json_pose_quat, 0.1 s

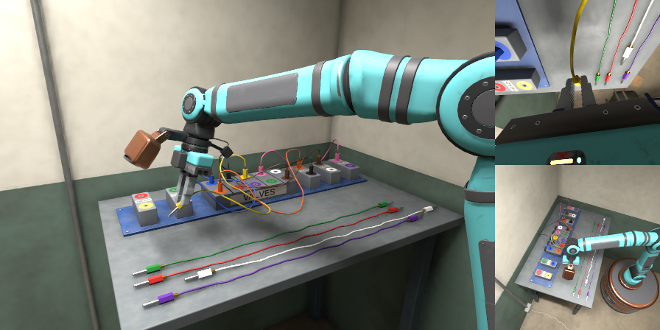R 707 290 120, -5 31 -95, -99 -17 0, 14. Base. Camera 8 513 452, 82 -47 -32, -50 -87 0
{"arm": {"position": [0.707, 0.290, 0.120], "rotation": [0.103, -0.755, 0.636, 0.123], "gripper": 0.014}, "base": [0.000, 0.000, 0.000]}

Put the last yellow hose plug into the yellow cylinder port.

{"arm": {"position": [0.733, 0.303, 0.147], "rotation": [0.041, -0.791, 0.608, 0.053], "gripper": 0.000}}
